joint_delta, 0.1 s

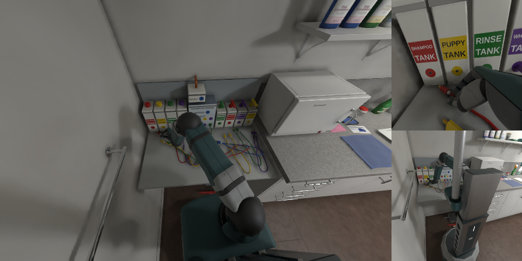R joints -23 67 89 -36 60, 692 308 861, 29 69 -66, 93 -36 3, 2, tips 18 35 124, 16 59 125, 6 43 71. Torso joints 712. Base. Head -10 49. Camera 16 160 1661, 64 -11 -76, -17 -99 0

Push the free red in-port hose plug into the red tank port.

R501503498502498514t495490500i498510500m500500502 B500500500 E499500
